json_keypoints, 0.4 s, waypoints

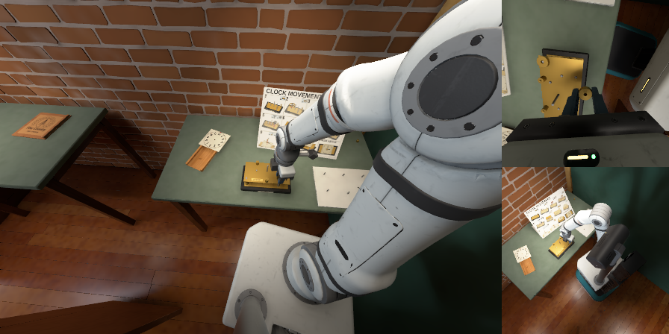R 339 147 140, 0 -1 -100, -93 -38 0, 24. Base. Camera -9 169 708, 53 15 -83, 27 -96 0
{"arm": {"points": [339.1, 148.2, 259.7, 359.6, 155.6, 139.7, 319.0, 139.1, 139.8]}, "base": [0.0, 0.0, 0.000]}

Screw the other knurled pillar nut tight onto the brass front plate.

{"arm": {"points": [333.6, 252.5, 262.4, 343.2, 258.0, 142.5, 324.1, 247.4, 142.4]}}
